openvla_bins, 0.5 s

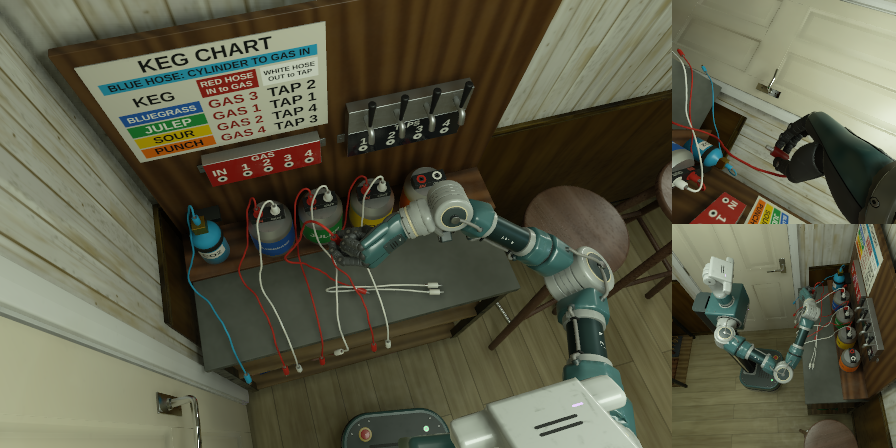R 7 32 899, -83 -17 53, -37 88 -30, 10, tips 15 36 124, 23 61 125, 6 60 125, -10 42 56, -22 42 51. Base. Camera 2057, 0 -42 -91

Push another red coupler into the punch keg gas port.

133 91 72 136 142 133 0 128 128 128 128 128 128 128 128 128 128 128 128 128 128 128 128 128 128
